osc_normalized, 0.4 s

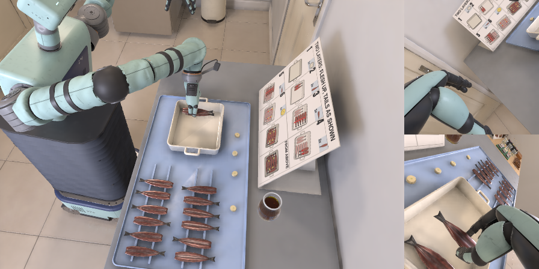R 566 -21 70, -1 14 -99, 7 -99 -14, 12, tips 13 21 104, 13 55 106, 6 36 59. L 434 324 224, 0 0 -100, -100 0 0, 81, tips 13 10 103, 18 -89 104, 3 -90 105. Base. Camera 725 -654 827, -12 58 -81, 98 20 0

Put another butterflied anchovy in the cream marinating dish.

[0.006, 0.022, -0.011, 0.000, 0.000, 0.000, 1.00, 0.000, 0.000, 0.000, 0.000, 0.000, 0.000, 0.000, 0.000, 0.000, 0.000, 0.000, 0.000, 0.000, 0.000, 0.000, -1.00, 0.000, 0.000, 0.000, 0.000, 0.000, 0.000, 0.000, 0.000, 0.000, 0.000, 0.000, 0.000]
